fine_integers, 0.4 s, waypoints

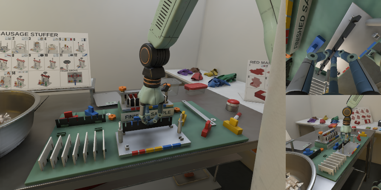R 380 54 936, 8 0 -100, -99 12 -8, 3, tips 0 -12 147, 6 5 146, -7 5 146. Base. Camera -62 267 1225, 86 -36 -35, -38 -92 2
37995,5422,93607,-20447,22998,-838,278,0,-1212,14714,582,514,14618,-653,510,14601,0,0,0

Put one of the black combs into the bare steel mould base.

38041,5417,92822,-20457,23006,-823,0,0,-248,14273,-356,-219,13996,252,-146,14035,42,32,-1
